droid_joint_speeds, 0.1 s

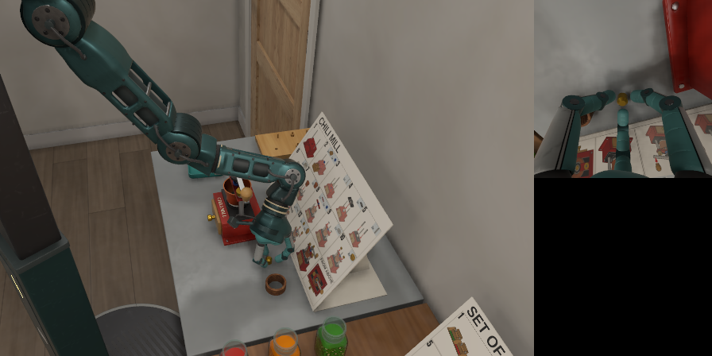R joints 41 27 47 -32 -99 -52, 335 -298 20, 0 0 -100, 98 22 0, 27, tips 0 -22 152, 19 11 152, -19 11 152. Torso joints 828. Base. Camera -244 -868 1025, 52 53 -67, 73 -68 3

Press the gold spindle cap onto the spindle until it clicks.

[0.01, 0.01, -0.03, 0.02, 0.02, -0.01, 0.81, 0.000, 0.000, 0.000, 0.000, 0.000, 0.000, 0.000, 0.000, 0.000, 0.000, 0.000, 0.000, 0.00]
